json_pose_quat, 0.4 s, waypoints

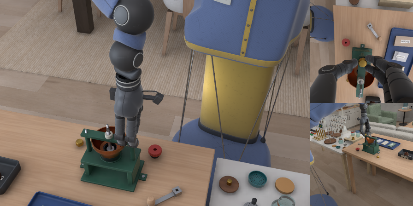R 724 -122 183, 0 0 -100, 98 19 0, 20, tips 0 -22 176, 15 20 178, -15 21 178. Camera 1332 227 925, -68 -31 -67, -41 91 0
{"arm": {"position": [0.724, -0.122, 0.183], "rotation": [0.002, -0.635, -0.772, 0.001], "gripper": 0.020, "thumb": [0.000, -0.022, 0.176], "index": [0.015, 0.020, 0.178], "middle": [-0.015, 0.021, 0.178]}}

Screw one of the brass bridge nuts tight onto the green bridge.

{"arm": {"position": [0.725, -0.124, 0.185], "rotation": [0.003, -0.390, -0.921, 0.002], "gripper": 0.023, "thumb": [0.000, -0.023, 0.176], "index": [0.015, 0.022, 0.178], "middle": [-0.015, 0.023, 0.178]}}
